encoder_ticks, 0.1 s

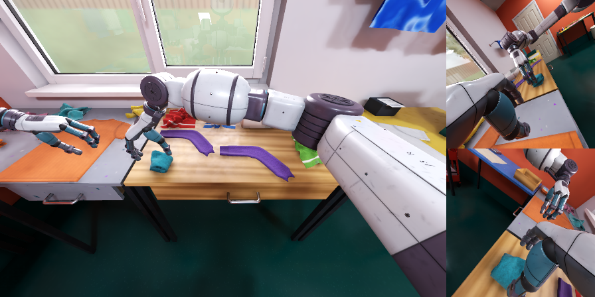R joints 121 8 -84 87 93 -66 -17, 674 269 828, 0 -12 -99, -7 99 -12, 97, tips 21 -1 153, 30 116 154, 6 116 154. L joints 105 80 -71 80 145 -74 -85, 689 526 849, 11 -36 -93, -26 89 -37, 50, tips 21 -23 154, 30 -93 155, 5 -93 155. Torso joints 266. Base. Head 0 42. Camera 265 0 1221, 74 0 -67, 0 -100 0
3425,2138,1093,3035,3105,1299,1852,97,21,-1,153,30,116,154,6,116,154,3243,2957,1236,2961,3701,1202,1085,50,21,-23,154,30,-93,155,5,-93,155,266,0,0,2048,2049,2525

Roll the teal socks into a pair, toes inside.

3410,2159,1104,3055,3101,1323,1851,97,21,-1,153,30,116,154,6,116,154,3244,2957,1237,2962,3701,1202,1085,50,21,-22,154,30,-92,154,5,-93,155,265,0,0,2048,2049,2525
